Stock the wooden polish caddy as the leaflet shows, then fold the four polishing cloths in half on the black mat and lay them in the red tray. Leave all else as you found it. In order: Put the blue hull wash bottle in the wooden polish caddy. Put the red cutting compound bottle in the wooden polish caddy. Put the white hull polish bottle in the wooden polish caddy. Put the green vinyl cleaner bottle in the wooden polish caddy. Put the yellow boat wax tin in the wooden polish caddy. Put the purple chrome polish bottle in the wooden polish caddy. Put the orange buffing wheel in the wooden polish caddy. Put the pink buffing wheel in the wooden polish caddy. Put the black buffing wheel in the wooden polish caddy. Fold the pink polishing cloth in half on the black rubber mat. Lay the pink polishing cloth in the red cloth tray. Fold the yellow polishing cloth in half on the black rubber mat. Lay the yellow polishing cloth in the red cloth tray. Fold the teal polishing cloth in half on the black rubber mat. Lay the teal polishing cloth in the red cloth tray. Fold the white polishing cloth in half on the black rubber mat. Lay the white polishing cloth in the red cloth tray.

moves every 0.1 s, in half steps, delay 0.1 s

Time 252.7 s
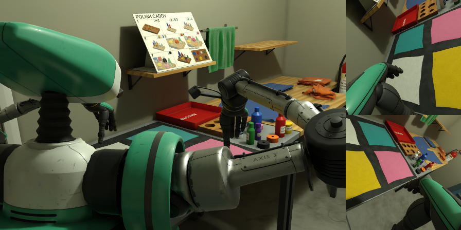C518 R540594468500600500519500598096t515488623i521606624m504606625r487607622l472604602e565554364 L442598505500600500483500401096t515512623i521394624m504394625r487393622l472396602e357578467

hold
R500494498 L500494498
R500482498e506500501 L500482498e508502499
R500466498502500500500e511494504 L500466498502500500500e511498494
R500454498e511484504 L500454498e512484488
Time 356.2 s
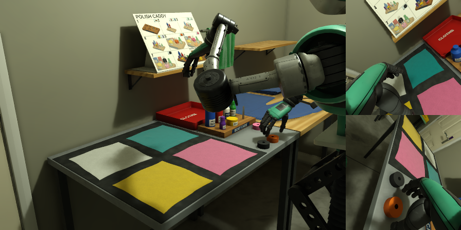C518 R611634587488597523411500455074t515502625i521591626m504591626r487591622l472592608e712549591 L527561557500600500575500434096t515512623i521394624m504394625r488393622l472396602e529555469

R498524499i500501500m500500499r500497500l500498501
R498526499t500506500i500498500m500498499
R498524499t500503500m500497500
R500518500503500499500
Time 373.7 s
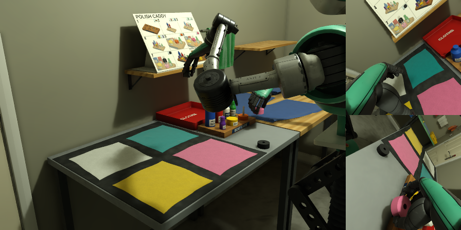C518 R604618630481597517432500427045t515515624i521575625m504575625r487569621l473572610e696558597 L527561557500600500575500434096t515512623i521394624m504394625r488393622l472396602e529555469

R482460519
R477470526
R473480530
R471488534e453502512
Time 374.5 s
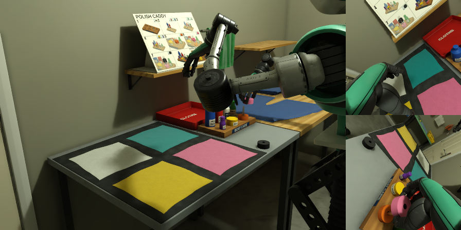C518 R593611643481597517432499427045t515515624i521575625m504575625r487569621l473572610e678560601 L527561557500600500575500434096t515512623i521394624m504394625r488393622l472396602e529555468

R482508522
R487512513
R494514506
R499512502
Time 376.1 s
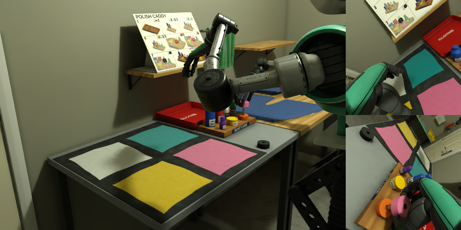C518 R590616646481597517432500427045t515515624i521575625m504575625r487569621l473572610e672562600 L527561557500600500575500434096t515512623i521394624m504394625r487393622l472396602e529555468

R501512498
R501514498
R500516500
R500516500
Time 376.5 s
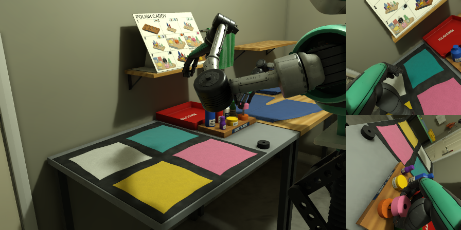C518 R590620646481597517432500427045t515515624i521575625m504575625r487569621l473572610e671563600 L527561557500600500575500434096t515512623i521394624m504394625r487393622l472396602e529555468

R500518500
R500520500
R500520500
R502520501
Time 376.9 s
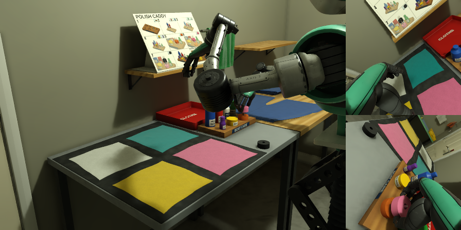C518 R590624646481597517432500427045t515515624i521575625m504575625r487569621l473572610e670565599 L527561557500600500575500434096t515512623i521394624m504394625r488393622l472396602e529555468

R500520500
R500520500
R500516500
R500510500
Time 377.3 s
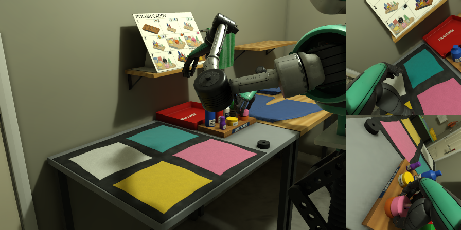C518 R590628646481597517432500427045t515515624i521575625m504575625r487569621l473572610e669566599 L527561557500600500575500434096t515512623i521394624m504394625r487393622l472396602e529555468

hold
R501502498
hold
hold
Rt500509499i500495499m501496499
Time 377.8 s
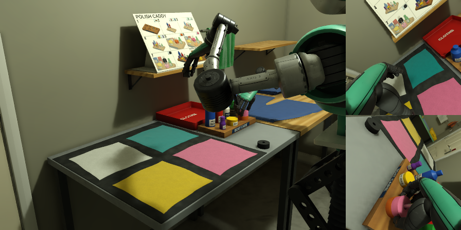C518 R590628646481597517432499427046t514514624i521575625m504575625r487569621l473572610e669566599 L527561557500600500575500434096t515512623i521394624m504394625r487393622l472396602e529555468

Rt500503500i500498500m500499500
Rt500499500i500501500m500501500r500501500l500501500
Rt500499500i500502500m500502500r500502500l500502500
Rt500498500i500502500m500502500r500503500l500503500
Rt500498500i500503500m500503500r500503500l500503500
Rt500495500i500506500m500506500r500507500l500507500
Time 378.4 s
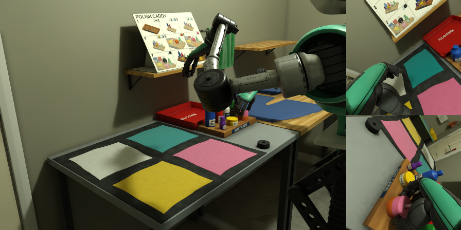C518 R590629646481597517432500427050t514512624i521577625m504578625r487572621l473574610e669566599 L527561557500600500575500434096t515512623i521394624m504394625r488393622l472396602e529555468

Rt501491500i500511500m500511500r500517500l500514500
Ri500511500m500510500r500517500l501513500
hold
Rl500504499
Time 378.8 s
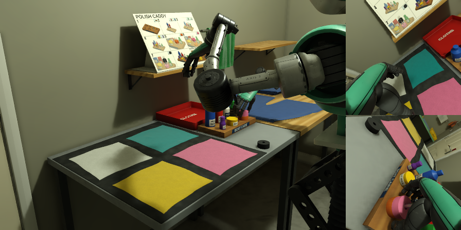C518 R590629646481597517432500427070t515504624i521589625m504589625r487589622l473588610e669566599 L527561557500600500575500434096t515512623i521394624m504394625r487393622l472396602e529555468

Rl499504499
hold
hold
R500494500t500501500
R502488501
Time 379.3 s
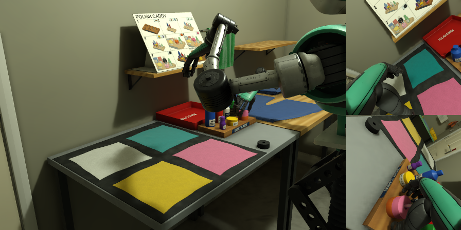C518 R590629646481597517432500427071t515503624i521590625m504590625r487590622l472591608e669566599 L527561557500600500575500434096t515512623i521394624m504394625r487393622l472396602e529555468

R503478499
R504470498
R505466491500502500500
R508466484
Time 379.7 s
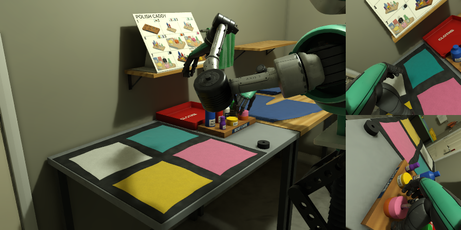C518 R591624646481597517432500427071t515504624i521590625m504590625r487590622l472591608e672565599 L527561557500600500575500434096t515512623i521394624m504394625r488393622l472396602e529555468

R516472470500504500500e552486503
R521480457500506500500e567484501
R529490440500508500500
R533496429498510499500
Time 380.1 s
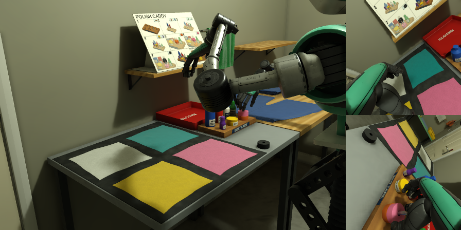C518 R594619638482596519429500430071t515504624i521590625m504590625r487590622l472591608e686562599 L527561557500600500575500434096t515512623i521394624m504394625r488393622l472396602e529556469

R529498424498510499500
R522502420500510500500
R512506417500510500500
R505510414498510499500t500499500i500501500m500501500r500501500l500501500
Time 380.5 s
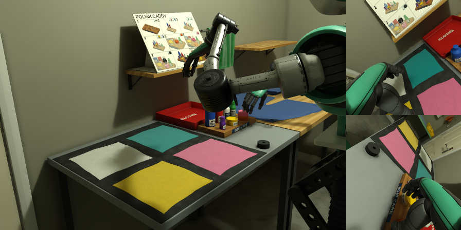C518 R600619622484596521423501436071t515504624i521590625m504590625r487590622l472591608e700557596 L527561557500600500575500434096t515512623i521394624m504394625r488393622l472396602e529555469

R498512410497512501500
R493514410499512502500l500501500
R493514410500512500500
R493514410500512500500t500499500i500501500m500501500r500501500l500501500
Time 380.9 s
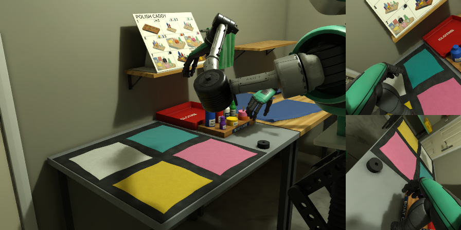C518 R599622603485597522418500443072t515503624i521590625m504590625r487591622l472592608e704554595 L527561557500600500575500434096t515512623i521394624m504394625r487393622l472396602e529555469

R491512411500512500500
R491514411498512499500
R490514415498512499500
R493516421500510500500
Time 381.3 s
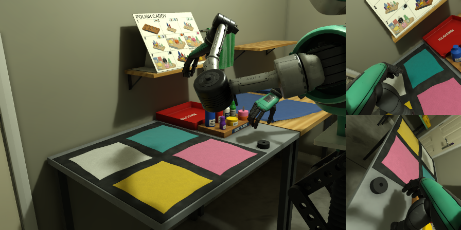C518 R598624586487597523414501449074t515503624i521591625m504591625r487592622l472593608e704557594 L527561557500600500575500434096t515512623i521394624m504394625r487393622l472396602e529555469

R496520437499508502500
R496524456499506502500
R497524475500504500500
R500524488
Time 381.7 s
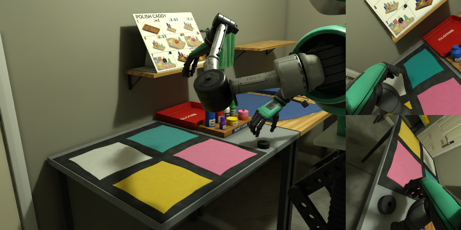C518 R596629572488597523411500455074t515503624i521591625m504591625r487592622l472593608e702564593 L527561557500600500575500434096t515512623i521394624m504394625r488393622l472396602e529555469

R501520498
R500512500
hold
R500500500
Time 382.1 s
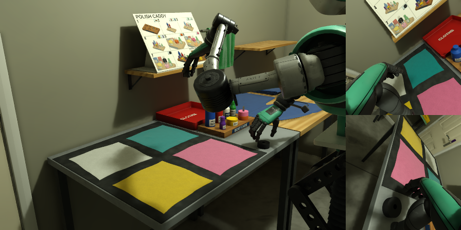C518 R596633571489597523411500455074t515503624i521591625m504591625r487592622l472593608e701565592 L527561557500600500575500434096t515512623i521394624m504394625r488393622l472396602e529555469

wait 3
R500504500
R500512500t500501500i500499500m500499500r500499500l500499500
R500520500
R500524500t500502500i500498500m500498500r500498500l500499501
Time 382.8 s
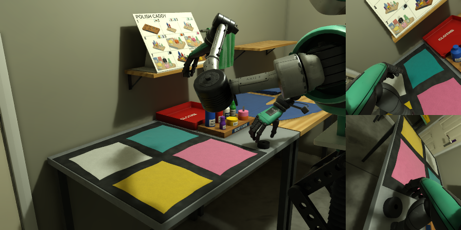C518 R596634571489597523411500455073t515503624i521591625m504591625r487591622l472592608e701567592 L527561557500600500575500434096t515512623i521394624m504394625r487393622l472396602e529555469

R501526498
R501526498501500503500m501500500l500499501
R500520500i500499500m500499500
R500514500m500499500
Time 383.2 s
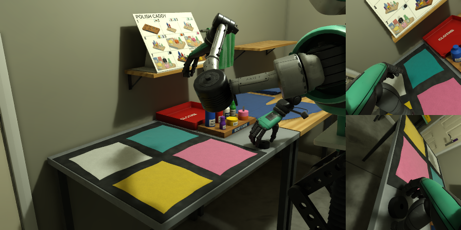C518 R596640571488596523411500455070t515504624i521589625m504590625r487590622l472592608e701569591 L527561557500600500575500434096t515512623i521394624m504394625r488393622l472396602e529555469

R500508500
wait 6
R499502502
hold
hold
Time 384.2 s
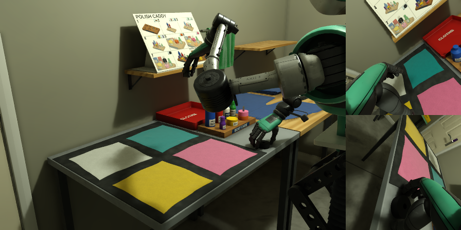C518 R596641571488596523411499455069t515504624i521589625m504589625r487590622l472590609e701569591 L527561557500600500575500434096t515512623i521394624m504394625r488393622l472396602e529555469

Rt500504500i500496500m500497500r500497500l500498500
Rt500506500i500494500m500495500r500495500l500496500
Rm500495500r500495500l500497500
Rt500505500i500494500m500495500r500495500
Rt500505500i500494500m500495500r500495500
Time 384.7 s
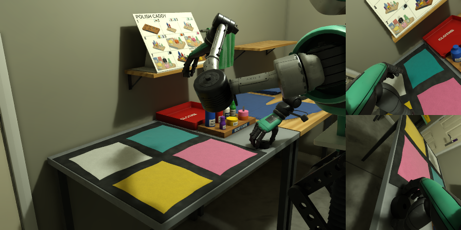C518 R596641571487596523411499455061t515509624i521586625m504584625r487586622l473584611e701569591 L527561557500600500575500434096t515512623i521394624m504394625r487393622l472396602e529555469

Ri500494500m500495500r500495500l499503498
Rt500504500i500494500m500495500r500495500l499508498
Rt500504500m500495500r500495500
Rt500504500i500495500m500495500r500495500
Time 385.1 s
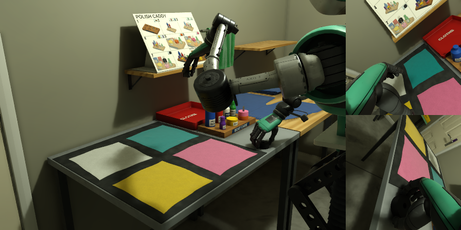C518 R596641571487596523411499455050t515514624i521581625m504578626r487579622l473586610e701569591 L527561557500600500575500434096t515512623i521394624m504394625r488393622l472396602e529555469

Rt500499500i500495500m500499500r500495500
Ri500495500r500495500
Ri500495500r500495500
Ri500495500r500495500
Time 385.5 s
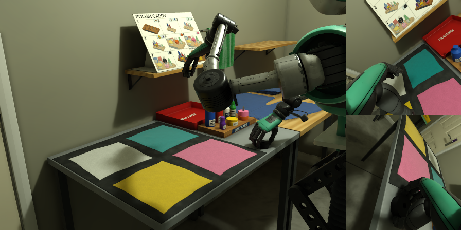C518 R596641571487596523411499455049t515514624i521578625m504577626r487573622l472591609e701569591 L527561557500600500575500434096t515512623i521394624m504394625r487393622l472396602e529555469

Rr500495500
Ri500495500r500495500
Rr500495500
Rt500505500i500498500m500498500r500504500
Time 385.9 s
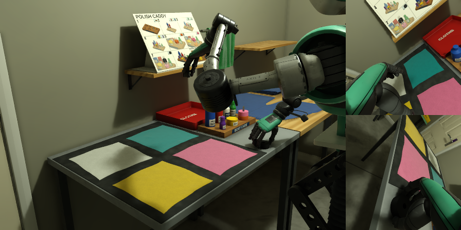C518 R596641571487596523411499455049t515513624i521577625m504577626r487566622l472591609e701569591 L527561557500600500575500434096t515512623i521394624m504394625r488393622l472396602e529555469

Rt500509499i500497499m500497499
Rt501513499i500495499m500496499
Ri500494499
Ri500492499m500495499r500499500
